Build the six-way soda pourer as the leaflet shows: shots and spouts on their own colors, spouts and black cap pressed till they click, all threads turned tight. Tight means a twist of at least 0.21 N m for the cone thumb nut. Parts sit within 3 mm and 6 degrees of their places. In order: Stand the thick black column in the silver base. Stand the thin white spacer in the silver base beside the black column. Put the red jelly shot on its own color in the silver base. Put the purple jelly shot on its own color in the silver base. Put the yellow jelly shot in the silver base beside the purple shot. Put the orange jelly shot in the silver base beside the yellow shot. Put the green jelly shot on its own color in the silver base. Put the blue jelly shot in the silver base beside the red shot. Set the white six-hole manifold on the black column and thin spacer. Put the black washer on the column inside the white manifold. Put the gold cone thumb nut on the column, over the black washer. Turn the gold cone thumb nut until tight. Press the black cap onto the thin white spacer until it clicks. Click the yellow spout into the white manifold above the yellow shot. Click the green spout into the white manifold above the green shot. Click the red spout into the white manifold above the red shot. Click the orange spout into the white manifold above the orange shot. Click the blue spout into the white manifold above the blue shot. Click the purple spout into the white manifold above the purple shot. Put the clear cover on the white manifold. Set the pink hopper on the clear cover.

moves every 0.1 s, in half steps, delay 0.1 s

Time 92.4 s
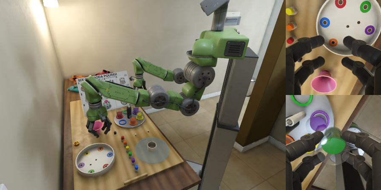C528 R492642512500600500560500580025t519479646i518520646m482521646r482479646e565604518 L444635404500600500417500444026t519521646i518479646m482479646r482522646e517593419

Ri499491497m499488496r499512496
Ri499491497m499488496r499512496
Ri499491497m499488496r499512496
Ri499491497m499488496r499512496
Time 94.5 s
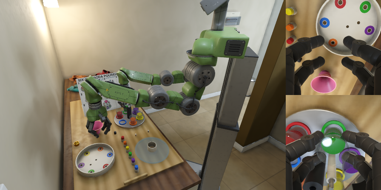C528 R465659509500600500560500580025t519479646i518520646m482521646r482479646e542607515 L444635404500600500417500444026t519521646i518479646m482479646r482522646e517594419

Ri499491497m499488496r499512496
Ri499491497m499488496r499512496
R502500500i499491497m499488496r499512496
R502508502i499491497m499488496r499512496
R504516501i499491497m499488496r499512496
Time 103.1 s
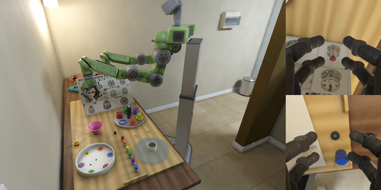C528 R419647586501600500473500596045t518469646i518531646m482531646r482469646e495592598 L409635494500600500417500444026t519521646i518479646m482479646r482522646e482594509

R504498501
hold
R507498505500502500500
R518500523498518502500
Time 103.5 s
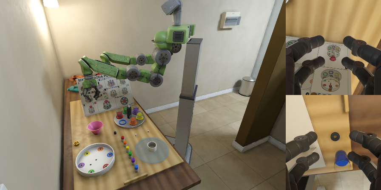C528 R419647586500600500473500596045t518469646i518531646m482531646r482469646e496593598 L409635494500600500417500444026t519521646i518479646m482479646r482522646e482594509

R532502548498538502500
R546506572496554501500
R554504585494564501500 L505496503
R559506590494570501500
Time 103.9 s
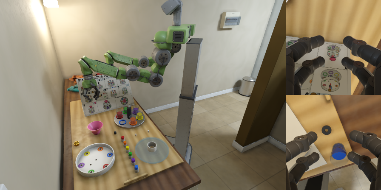C528 R426648598498600498503502600045t518469646i518531646m482531646r482469646e502600604 L409635494500600500417500444026t519521646i518479646m482479646r482522646e482593509

R559508590494572499500
R557508590493572497500
R557508590493572497500
R557508592491574497500
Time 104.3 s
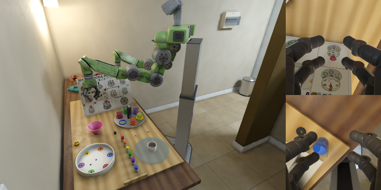C528 R438650617496600494554507584045t518469646i518531646m482531646r482469646e513610613 L409635494500600500417500444026t519521646i518479646m482479646r482522646e482593509

R557508592491572497500
R557506592491572495500
R557506592491572495500
R557508590491572493500
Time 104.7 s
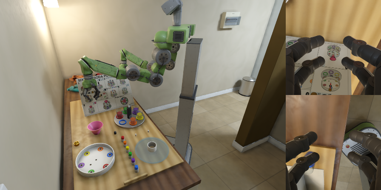C528 R450651636493599490590510543045t518469646i518531646m482531646r482469646e523616622 L409635494500600500417500444026t519521646i518479646m482479646r482522646e482593509

R557508590491570493500
R557508590491570493500
R557508590489570494500
R556508586489568492500
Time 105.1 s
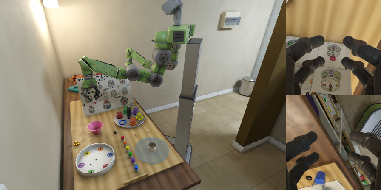C528 R463654658491599486598507484045t518469646i518531646m482531646r482469646e532621632 L409635494500600500417500444026t519521646i518479646m482479646r482522646e482594509

R552506583491564491500
R543504566493552493500
R532502548493538495500
R518502525498520498500
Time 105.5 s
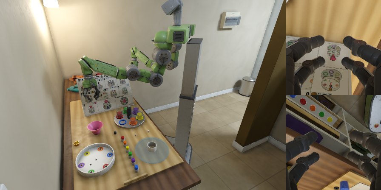C528 R471655672489598484586501449045t518469646i518531646m482531646r482469646e535621637 L409635494500600500417500444026t519521646i518479646m482479646r482522646e482594509

hold
hold
Re505458493
Re505458493
